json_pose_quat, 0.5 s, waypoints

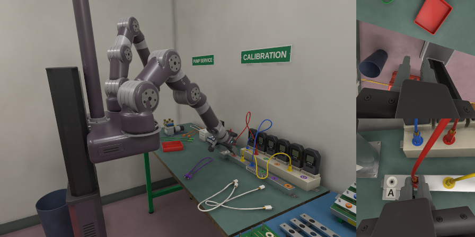R 605 5 66, 64 12 -76, 17 -99 -1, 12. L 295 397 303, 0 0 -100, 10 -99 0, 23. Base. Camera -95 -831 533, 40 88 -25, 90 -42 -5
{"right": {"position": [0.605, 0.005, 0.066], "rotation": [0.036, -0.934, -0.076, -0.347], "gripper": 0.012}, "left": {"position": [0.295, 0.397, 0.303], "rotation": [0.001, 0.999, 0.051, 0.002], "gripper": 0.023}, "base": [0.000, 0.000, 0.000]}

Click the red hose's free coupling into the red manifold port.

{"right": {"position": [0.604, 0.004, 0.053], "gripper": 0.000}, "left": {"position": [0.294, 0.397, 0.303]}}
